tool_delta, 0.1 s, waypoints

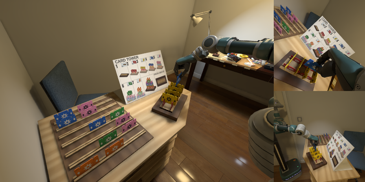R 258 331 657, -4 100 1, -84 -4 54, 0, tips 15 38 124, 23 51 125, 6 51 125, -10 42 56, -22 41 51. Base. Camera 544, 1 56 83, 100 -2 0

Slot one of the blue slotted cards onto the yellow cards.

R476489509500499500501t501511496i499495497m500495497r500500500l501499500 B500500500
